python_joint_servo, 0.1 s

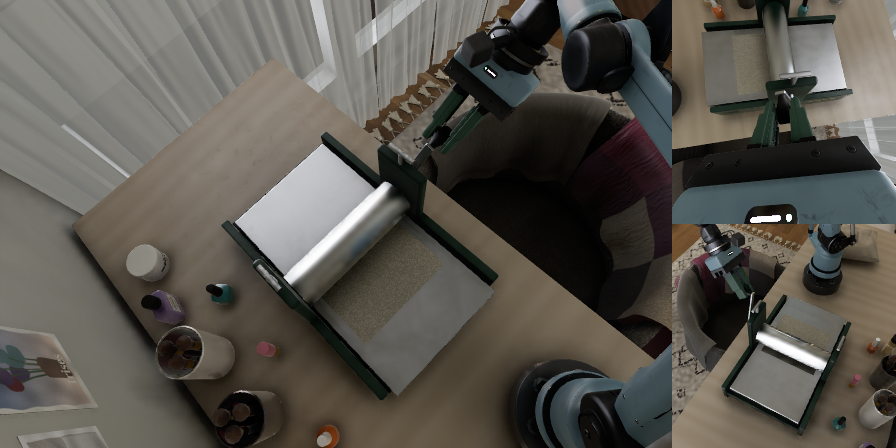R joints -8 20 101 38 105 55, 354 177 232, -33 55 -77, 70 69 19, 21. Camera 35 244 732, 36 14 -92, 2 -99 -14
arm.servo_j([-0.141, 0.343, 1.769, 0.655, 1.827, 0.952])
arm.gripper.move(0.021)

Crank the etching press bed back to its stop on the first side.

arm.servo_j([-0.082, 0.251, 1.901, 0.624, 1.871, 0.903])
arm.gripper.move(0.014)
